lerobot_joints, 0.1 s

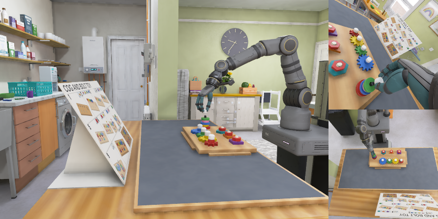R joints -16 15 -21 102 38 35 -53, 541 41 121, 0 0 -100, 91 42 0, 15, tips 13 27 105, 18 54 105, 3 54 105. Torso joints 532. Base. Camera 826 1019 265, -10 -98 -14, -100 10 1
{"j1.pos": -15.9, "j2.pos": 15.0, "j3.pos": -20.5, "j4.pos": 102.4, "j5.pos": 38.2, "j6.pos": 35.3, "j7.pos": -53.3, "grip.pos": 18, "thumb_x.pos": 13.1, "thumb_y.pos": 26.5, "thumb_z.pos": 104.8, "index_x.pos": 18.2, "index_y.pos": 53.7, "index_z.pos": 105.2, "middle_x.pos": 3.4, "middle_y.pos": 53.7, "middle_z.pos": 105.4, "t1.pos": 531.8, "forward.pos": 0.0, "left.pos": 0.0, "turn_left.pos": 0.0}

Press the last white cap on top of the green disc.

{"j1.pos": -16.1, "j2.pos": 15.2, "j3.pos": -20.3, "j4.pos": 102.6, "j5.pos": 38.4, "j6.pos": 34.7, "j7.pos": -53.2, "grip.pos": 0, "thumb_x.pos": 13.8, "thumb_y.pos": 35.1, "thumb_z.pos": 102.6, "index_x.pos": 17.9, "index_y.pos": 48.7, "index_z.pos": 103.8, "middle_x.pos": 3.6, "middle_y.pos": 50.2, "middle_z.pos": 104.0, "t1.pos": 531.8, "forward.pos": 0.1, "left.pos": 0.0, "turn_left.pos": 0.0}
